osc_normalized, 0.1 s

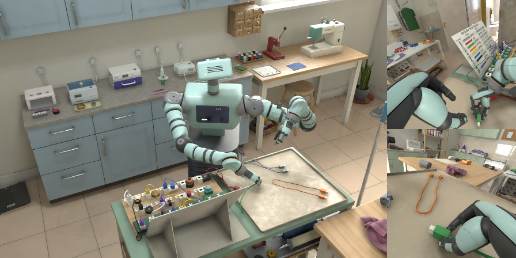R 494 257 27, -40 36 -84, 65 76 1, 4, tips 13 27 105, 13 49 106, 6 37 57. L 429 334 243, 0 -50 -86, -100 0 0, 16, tips 13 -19 105, 12 -59 105, 5 -36 62. Base. Camera 1986 127 1320, -83 -11 -55, -11 99 -2

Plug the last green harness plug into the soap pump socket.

[0.000, -0.001, 0.040, 0.000, 0.000, 0.000, 1.00, 0.000, 0.000, 0.000, 0.000, 0.000, 0.000, 0.000, 0.000, 0.000, 0.000, 0.000, 0.000, 0.000, 0.000, 0.000, 0.60, 0.000, 0.000, 0.000, 0.000, 0.000, 0.000, 0.000, 0.000, 0.000, 0.000, 0.000, 0.000]
